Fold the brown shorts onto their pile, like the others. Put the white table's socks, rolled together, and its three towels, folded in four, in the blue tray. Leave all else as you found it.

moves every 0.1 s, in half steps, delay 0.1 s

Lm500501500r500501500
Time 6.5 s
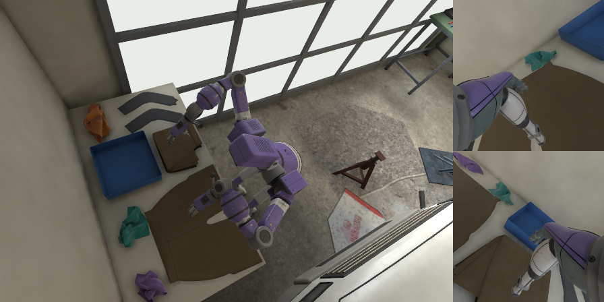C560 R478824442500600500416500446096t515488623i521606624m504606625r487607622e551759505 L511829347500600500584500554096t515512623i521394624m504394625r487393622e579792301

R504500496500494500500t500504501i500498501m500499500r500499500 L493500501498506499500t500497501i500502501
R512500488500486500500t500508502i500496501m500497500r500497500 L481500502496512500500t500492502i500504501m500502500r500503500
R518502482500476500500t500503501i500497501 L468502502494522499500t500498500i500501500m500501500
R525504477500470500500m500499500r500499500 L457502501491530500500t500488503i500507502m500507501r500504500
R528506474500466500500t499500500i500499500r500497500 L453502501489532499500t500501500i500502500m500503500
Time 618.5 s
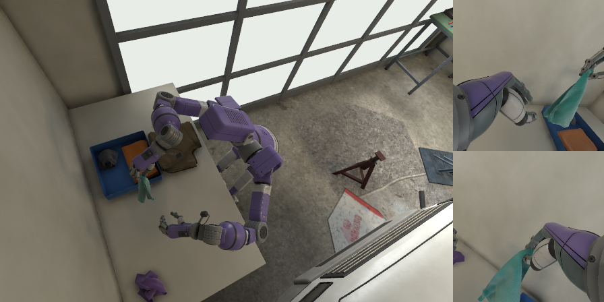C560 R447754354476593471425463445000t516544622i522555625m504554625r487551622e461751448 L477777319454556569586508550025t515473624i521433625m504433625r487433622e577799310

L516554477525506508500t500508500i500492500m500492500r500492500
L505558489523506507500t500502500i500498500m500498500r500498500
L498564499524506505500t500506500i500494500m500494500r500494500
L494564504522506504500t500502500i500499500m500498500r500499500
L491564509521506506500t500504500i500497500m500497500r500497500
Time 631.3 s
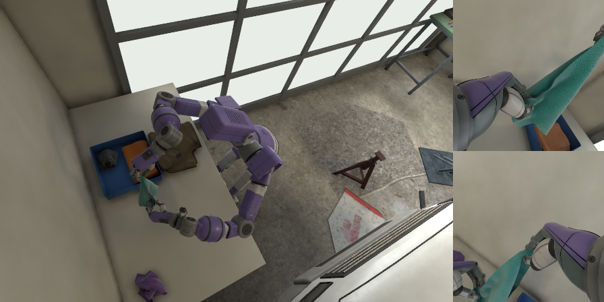C560 R447754354476593471425463445000t516544622i522555625m504554625r487551622e461751448 L456801343463538585592499540000t516455622i522444625m505447624r487448621e564816319

hold
hold
R498502504 L504494497496498500500
R494506508499498502500 L511486492489496499500
R489510513499494502500 L517476488483492498500
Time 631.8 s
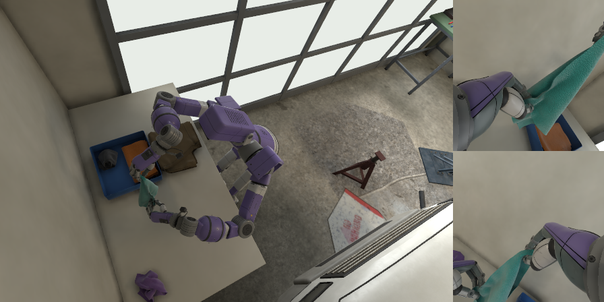C560 R446754354476592470425463445000t516544622i522555625m504554625r487551622e461751449 L457800342462541583591501541000t516455622i522444625m505447624r487449621e565815318

R488512514500492500500 L521472484478490496500
R487514518500490500500 L523468485475490497500
R487514518499490502500 L523470485475488497500
R487514518499492502500 L521470488475488497500i498514495
R488514516500492500500 L521470490474490494500
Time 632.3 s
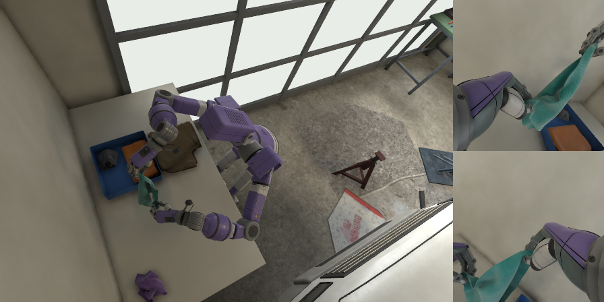C560 R443757358477592468430461440000t516544622i522555625m504554625r487551622e458755455 L462794338456556570587507549000t516455622i521444625m505447624r487449621e569808314

R488514516500490500500 L519474494474490494500t502482492m500504498
R486514515500490500500 L519474498475488497500
R488514516500492500500 L517476502475488497500
R490514515499492502500 L513476504473488496500i500514494m500504498r500501500
R488516516499492502500 L512478508476488495500i500515494
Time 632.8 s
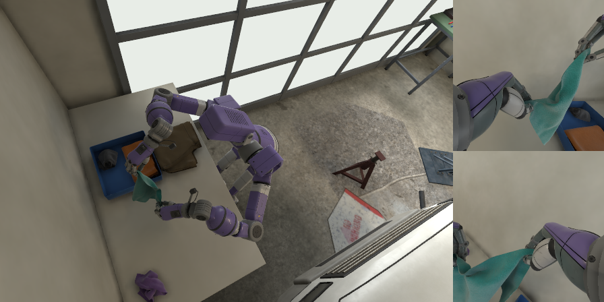C560 R440761362479592466435461435000t516544622i522555625m504554625r487551622e456760461 L467787337453572550582515555000t515455622i520444625m504447624r487449621e571800311

R488516516499490502500 L512478512477486493500
R488514516500490500500 L511480514478486491500
R489516517500490500500 L511480514478484491500t502482491
R488516514498490499500 L511482514478484491500
R488516514497492501500 L511482514477484493500
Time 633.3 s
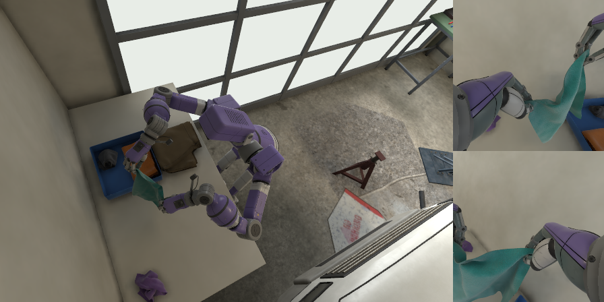C560 R437765366481591464441460429000t516544622i522555625m504554625r487551622e455764467 L470782339452584527575523562000t515455622i521445625m504447624r487450621e567792311

R490516515499492502500 L511482514477484493500
R490516515499490502500 L512482517477484493500e475462505
R490516515500490500500 L510484521479486492500e471458510
R491516513498490499500 L509486522479486492500
R489518513498492499500 L509486522478484491500
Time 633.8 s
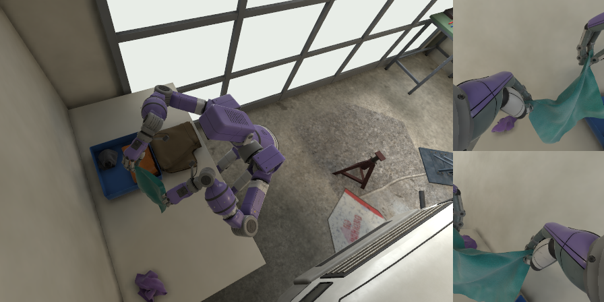C560 R435769370483591462448459425000t516544622i522555625m504554625r487551622e455769474 L472778342456590504568531566000t515455622i521445625m504447624r487450621e560783313

R488520514499492502500 L510486525477484493500e463454520
R490518515499490502500 L508488529477484493500e467442522
R493518514500490500500 L507490530478484491500e469432527
R492514512500492500500 L505492527481488493500e474442525
R494510508 L502494519487490496500e481458520
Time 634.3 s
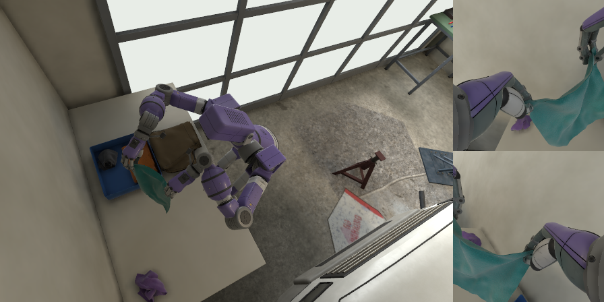C560 R433774373486591460454458422000t516544622i522555625m504554625r487551622e455773479 L475775348463591479561540568000t515455622i521445625m504447624r487450621e551770318

R496506503500498500500 L502498510493494496500e489476513
R500502500
hold
hold
hold
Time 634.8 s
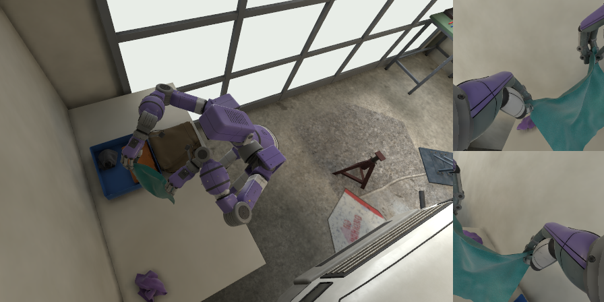C560 R432775374487590460456458421000t516544622i522555625m504554625r487551622e455774480 L475775350465590474559543568000t516455622i521445625m504447624r487450621e549764321

B500500501
B498498506
B495495514
B492491525
B488487535
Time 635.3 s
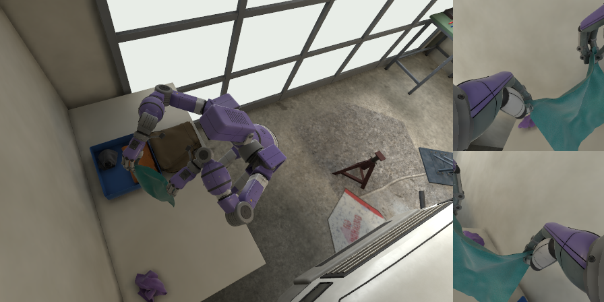C560 R434775372488591459458458420000t516544622i522555625m504554625r487551622e455774479 L478775349466590473557542570000t516455622i521445625m504447624r487450621e551764321

B485483545
B483480553
B481478561
B479475569
L499500502 B478473574
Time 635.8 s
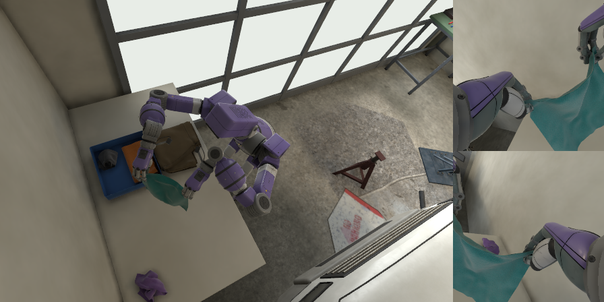C560 R449775360496591458473458413000t516544622i522555625m504554625r487551622e449774470 L496775345472590467543542579000t516455622i521445625m504447623r487450621e571764331

B477471577
B475469581
B474468584
B474469584
B474469584
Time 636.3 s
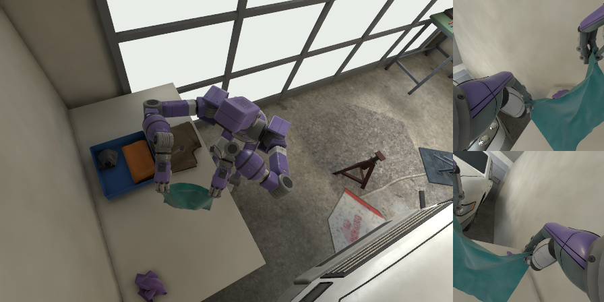C560 R476775347508591458499458409000t516544622i522555625m504554625r487551622e445774453 L525775347482590461519543589000t516455622i521444625m504447623r487450621e601764353

B476470580
B477471578
B477472576
R499500502498500499500 B479475567
B481477561
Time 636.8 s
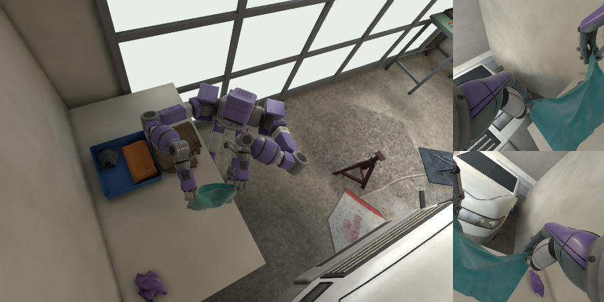C560 R507775342520590462527458413000t515544622i522555625m504554624r487551622e445774432 L554775357495590457491543590000t516455622i521444625m504448623r487450621e626764390

R499500497 B483480554
B485484547
B488487537
B491491527
B495494517
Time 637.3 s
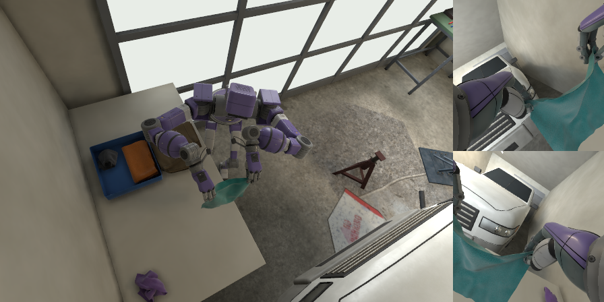C560 R522774344526590465539457419000t515544622i522555625m504554624r487551622e448774424 L566775365501590457478543588000t516455622i521444625m504448623r487450621e632764407

hold
hold
hold
hold
hold
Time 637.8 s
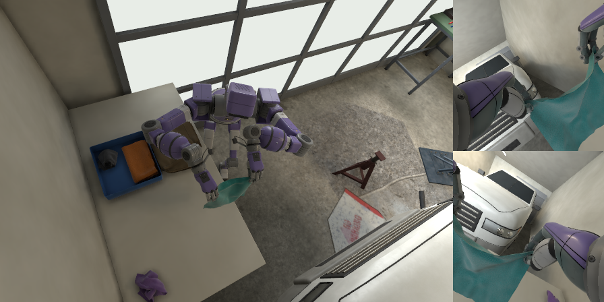C560 R524775343527590466541457419000t515544622i522555625m504554624r487551622e448774422 L568775366502590457476542587000t516455622i521444625m504448623r487450621e633764411

hold
hold
hold
hold
hold
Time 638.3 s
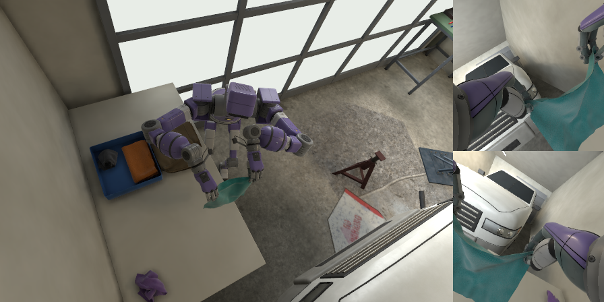C560 R524775344527590466541457419000t515544622i522555625m504554624r487551622e448774422 L568775366502590457476542587000t516455622i521444625m504448623r487450621e633764411

hold
R495512506 L496512507e503492504
R489524513502500501500 L493524514502500501500e502486505
R484536514 L490534520e504484506
R483546516504498502500 L489544522504500502500e502486505
R484552514505498503500 L491552518504500500500e503490504
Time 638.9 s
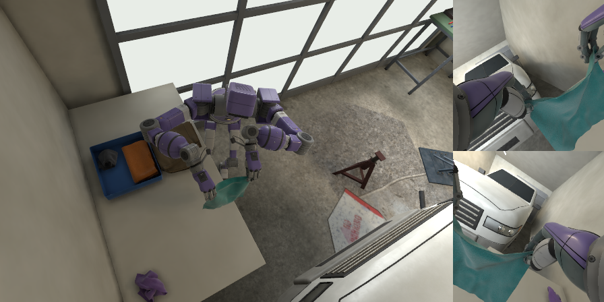C560 R521781346526591467541459419000t515544622i522555625m504554624r487551622e445777426 L566781370502591458476541588000t516455622i521444625m504448623r487450621e634761412

R487554513 L493554514504500500500e501492503
R489554508504500502500 L495554511504500500500e499492502
R491558505504500502500 L496556509504500500500e497494501
R497554501504500502500 L498554504504500502500e499494502
R499556497 L501556498e502498501
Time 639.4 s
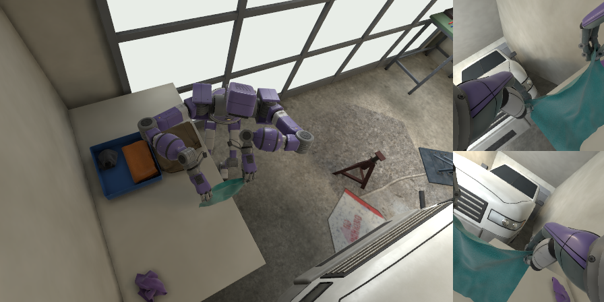C560 R519796348525592470542462418000t515544622i522555625m504554624r487551622e442782430 L565796372502592461476538589000t516454622i521444625m504448623r487450621e634759412

R504554491 L506552492e503508499
R507556486 L509554487
R512550479 L512550479
R515546474 L514546471
R518538464 L518538464
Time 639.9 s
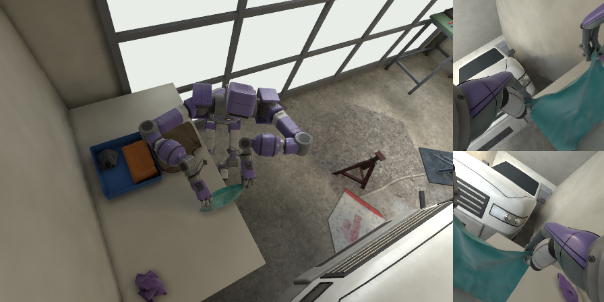C560 R521808345525592471543463418000t515544622i522555625m504554624r487551622e442786429 L567808369501592461476538589000t516454622i521444625m504448623r487450621e635763412

R520532459 L520532459
R521530457 L523530458
R522532460 L522532460
R522534460 L522534460
R519534461 L521534461
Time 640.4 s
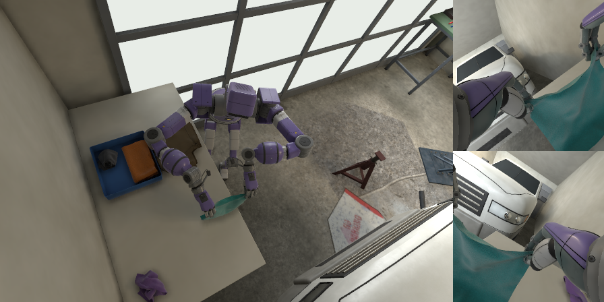C560 R526817335525593471543463418000t515544622i522555625m504554624r487551622e449790421 L572817359502592462476538589000t516454622i521444625m504448623r487450621e639770412

R519536461 L520536463
R519536462 L520536463
R519538462e529508478 L519536462
R519536462e531510477 L519538462
R520536463e536516477 L520540463
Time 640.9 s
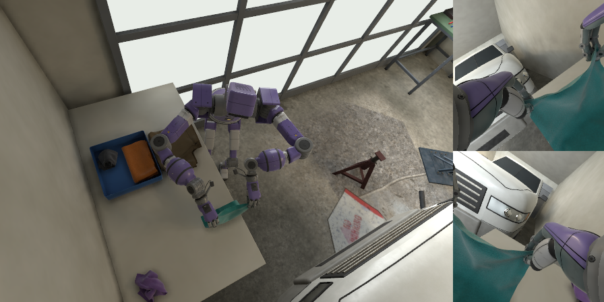C560 R531827324525592471543463418000t515544622i522555625m504554624r487551622e459795413 L578828348501592462476537589000t516454622i521444625m504448623r487450621e642777413

R519538467e534518481 L520538465
R513530473 L513528473
R509522482 L508520484500500500500
L504510493
R501502498
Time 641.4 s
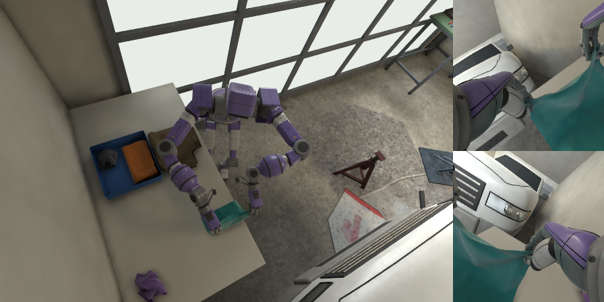C560 R535834318525593471543463418000t515544622i522555625m504554624r487551622e465798410 L581834342501592462476537590000t516454622i521444625m504448623r487450621e642781413

hold
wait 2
R495508506496500498500 L495506506498498499500
R487516513495500497500 L490514515494496499500
R479524521494500495500 L484522523492496498500
R477526524492500494500 L484526528490494497500e478518489
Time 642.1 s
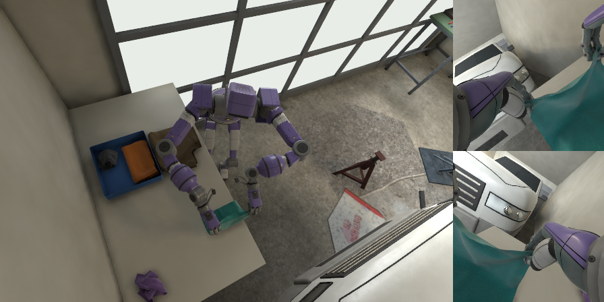C560 R534836319525592469542461418000t515544622i522555625m504554624r487551622e464799411 L580836343502592460475539588000t516454622i521444625m504448623r487450621e641782412

R477530529489498495500 L480530531488494496500e473522487
R480530528489498495500 L480532531488494496500e475524488
R480536528491500496500 L483536530491496496500
R482534527493500496500 L484534528493498496500
R483534525495500497500 L484534528495500497500
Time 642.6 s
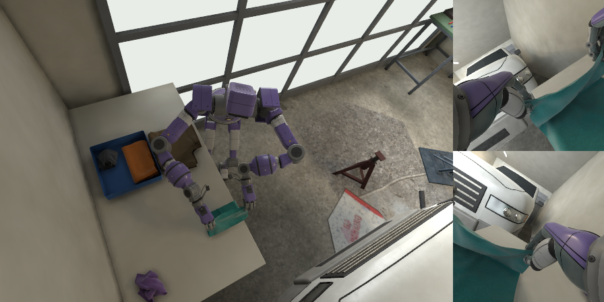C560 R528843325530587461540452422000t515544622i522555625m504554624r487551622e456807420 L576843350507587452472548583000t516454622i521444625m504448623r487450621e635788410

R483534525494500495500 L487534527494500499500
R483536525494500495500 L487534527492500498500
R483536525493500496500 L485534526493500496500e476528495
R486536524493500496500 L485538526493500496500e476526495
R487536522495500497500 L487536522495500497500e478526496
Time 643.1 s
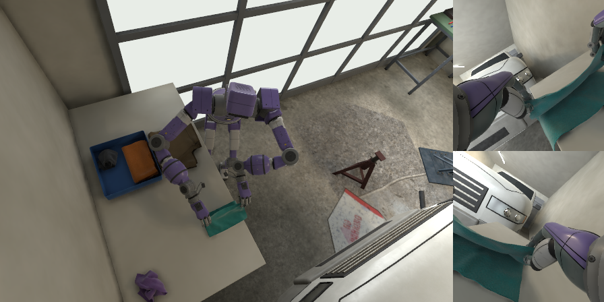C560 R524852332533584456539446425000t515544622i522555625m504554624r487551622e452815428 L572852357509584446473554580000t516455622i521444625m504448623r487450621e631796408

R488530519495500497500 L491530518495500497500
R492518512 L495518511
R497510505 L497510505
hold
L500500500
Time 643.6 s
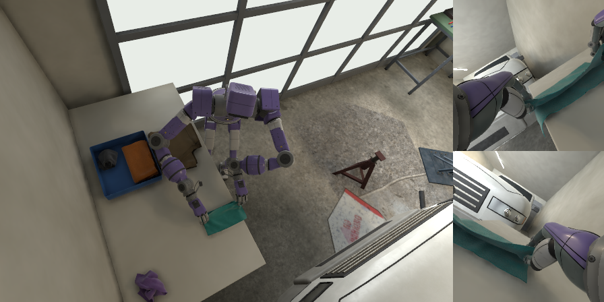C560 R521858336534582453538443427000t515544622i522555625m504554624r487551622e451821434 L570858361510582443474557578000t516455622i521444625m504448623r487450621e627801408

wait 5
R502498501
hold
R500500500
hold
hold
hold
hold
R502498496 L502498496
R504498493t502514494i498490496m500497498r500501500 L504498493t502487494i499512495m500502499r500499500
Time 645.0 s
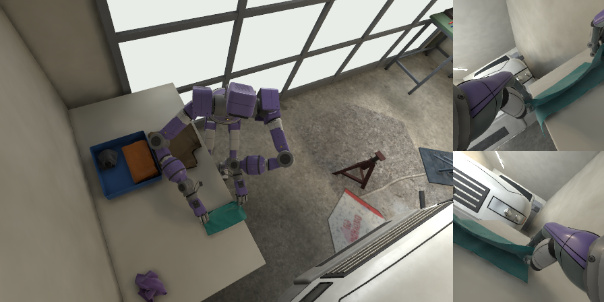C560 R521858336534582453538443427000t515544622i522555625m504554624r487551622e451822434 L570858361510582443474557578000t516455622i521444625m504448623r487450621e627801408

R504496493t501502499i499497498m500501499r500505500 L503496490t500499499i500504498m500497501r500494500
R504496493t500493502i499502500m500504501r500508500 L502496492t499508502i500499500m500495502r500492500
Rt500486502i500508500m500509501r501508499 Lt499515502i500492500m500489502r501492500
R500498500t500489502i500505501m500505501r500505500 Lt500511502i500496500m500494501r500496500
R495498511t500491501i500507501m500506500r500507500 L496500509t500510501i500493500m500494500r500493500
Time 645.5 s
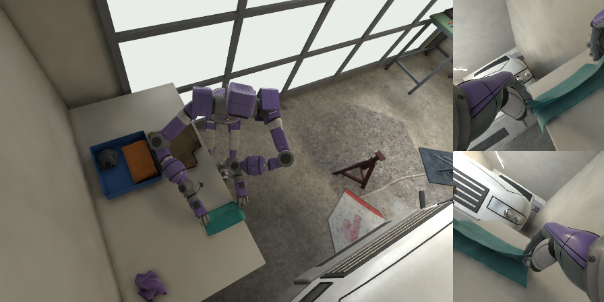C560 R522857334534582453538443427006t515537623i521558625m504559625r488558621e452821433 L570857359510582443474557578005t515462623i521442625m504442625r488442621e627801408

R488500523t500496500i500503500 L489498522t500504500
R483502534 L481500533t500502500i500497500e484506496
R481500538t500499500i500502500m500502500r500502500 L479500539t500502500i500498500m500498500r500497500e479508497
R481496538t500498500r500502500 L481498539m500498500e481510497
R482492536t500497500i500503500m500503500r500503500 L481492538t500503500i500498500m500497500r500497500e484508496
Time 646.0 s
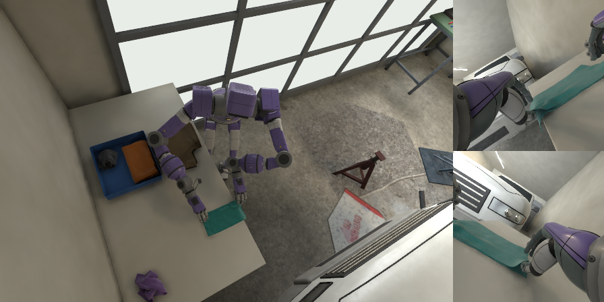C560 R519857340534582453538443427020t515529624i521564625m504565625r487565621e448821438 L567857365510582443474557578020t515471624i521435625m504436625r488435621e625802408

R483478530t500497500i500503500m500503500r500503500 L485478530t500503500i500497500m500497500r500497500
R489468522 L488466521m500497500
R492460516t500497500i500503500m500503500r500503500 L491460513t500503500i500497500m500497500r500497500
R495458511t500497500i500503500 L495460511t500503500i500497500m500497500
R496454507t500496500i500503500m500503500r500503500 L496456507t500504500i500497500m500497500r500497500e497468492
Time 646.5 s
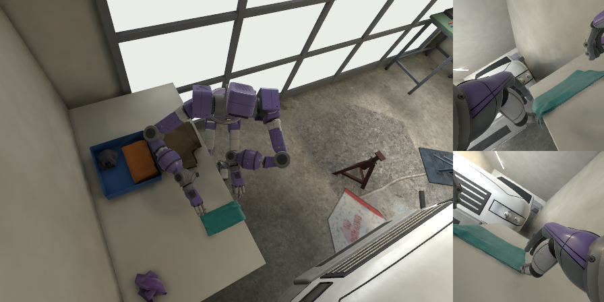C560 R516851347534582453538443427028t515525624i521569625m504569625r487569621e442818444 L564851372510582443474557578029t515475624i521431625m504431625r487430621e622801407

R499456506i500502500 L497456505i500497500e484436483
R498468504i500502500m500502500r500502500 L498466504r500498500e483438485
R497478501 L499476502m500499500e490462493
R500488500 L500490500500500500500
hold
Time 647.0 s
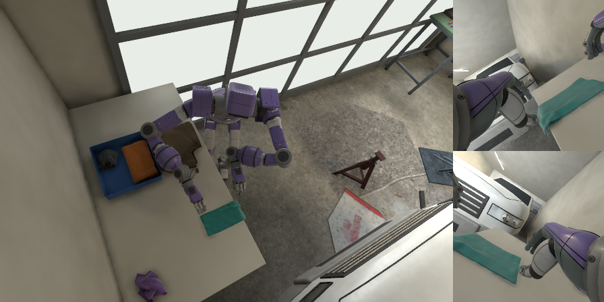C560 R515842349534582453538443427036t515522624i521572625m504572625r487573621e439812444 L563841374510582443474557578036t515479624i521427625m504428625r487427621e620790404

L500500500
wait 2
B500501499
B500503497
B500506495
B500508492
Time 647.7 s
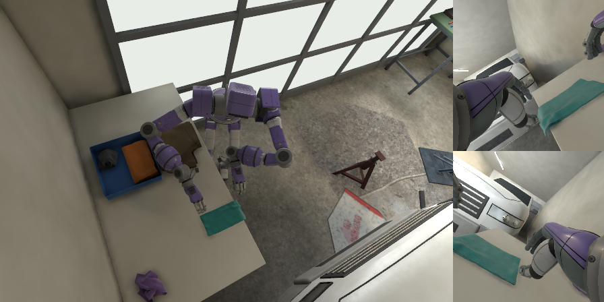C560 R515841349534582453537443427036t515522624i521573625m504572625r487573621e440811445 L563841373510582443475557578036t515479624i521427625m504427625r487427621e620790404

B500511490
B500513488
B500515486
B501517485
B501520482
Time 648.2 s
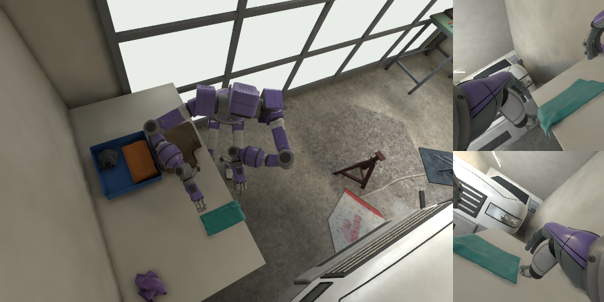C560 R515841351532582452534443426036t515522624i521573625m504572625r487573621e445811450 L565841373507582443478557579036t515479624i521427625m504427625r487427621e623790401

B500521481
B500523478
B501526476
B501527475
B501529473
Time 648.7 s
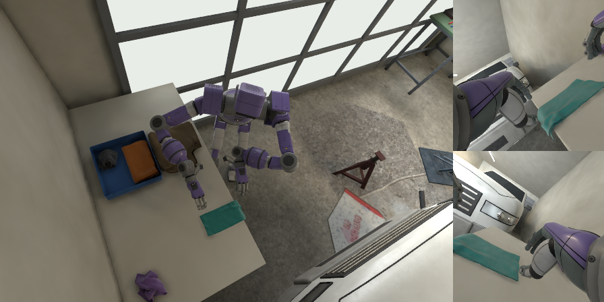C560 R516841354529582450529443423036t515522624i521573625m504572625r487573621e452811457 L567841373503582442483557580036t515479624i521427625m504427625r487427621e627790396

B501531472
B501533470
B501534469
B501536467
B501536467
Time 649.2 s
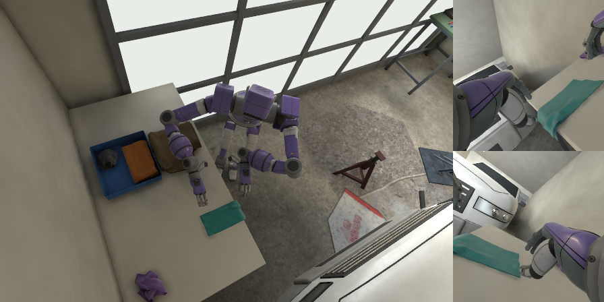C560 R518841358523582447520443421036t515522624i521573625m504572625r487573621e468811470 L570841371496582442493557582036t515479624i521427625m504427625r487427621e633790387

B501538465
B501538465
B501540463
B501540463
B502542462
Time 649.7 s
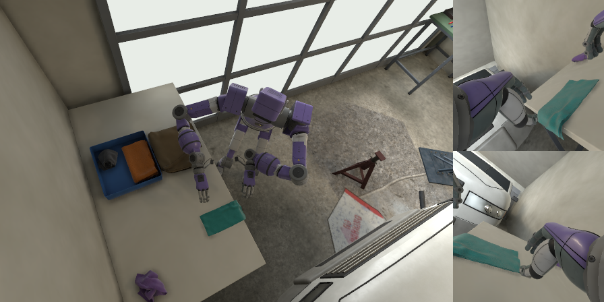C560 R520841363516582445511443419036t515522624i521573625m504572625r487573621e481811478 L574841370490582443502557582036t515479624i521427625m504427625r487427621e638790379

B502542462
B502542461
B501541461
B501542461
B501542462
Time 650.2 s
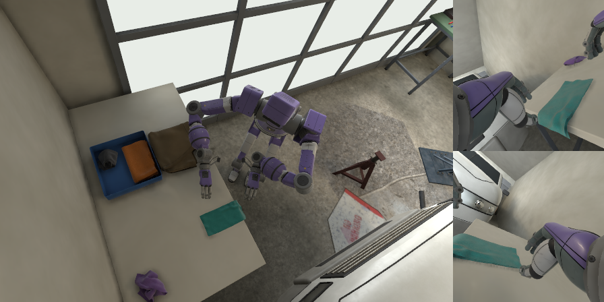C560 R524841369508582443498443418036t515522624i521573625m504572625r487573621e505811489 L578841367481582445515557581036t515479624i521427625m504427625r487427621e643790365

B502542462
B502541462
B502541462
B501540463
B501541463
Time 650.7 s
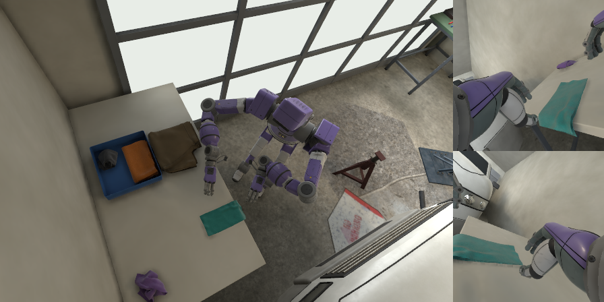C560 R528841372500582442488443419036t515522624i521573625m504572625r487573621e522811494 L581841364475582448525557578036t515479624i521427625m504427625r487427621e645790356

B501539465
B501539464
B501537465
B501535468
B501533469
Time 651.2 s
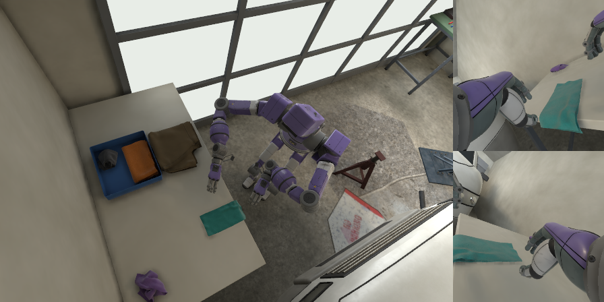C560 R532841376493582443477443421036t515522624i521573625m504572625r487573621e543811498 L584841361468582452535557574036t515479624i521427625m504427625r487427621e646790344

B501532470
B501532471
B501530474
B501527475
B501525476
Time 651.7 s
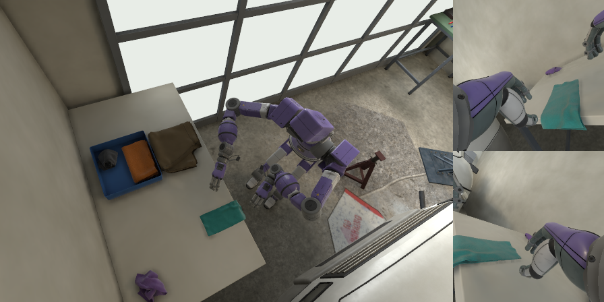C560 R536841379487582444469443424036t515522624i521573625m504572625r487573621e559811498 L586841358463582456542557570036t515479624i521427625m504427625r487427621e646790335

B500523478
B500522480
B500520482
B500518484
B500515486
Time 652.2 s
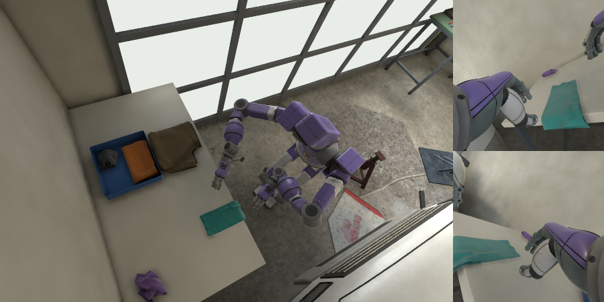C560 R539841380482582445463443427036t515522624i521573625m504572625r487573621e572811498 L587841356460582459548557567036t515479624i521427625m504427625r487427621e645790328

B501513488
B501511490
B500508492
B500506495
B500504497
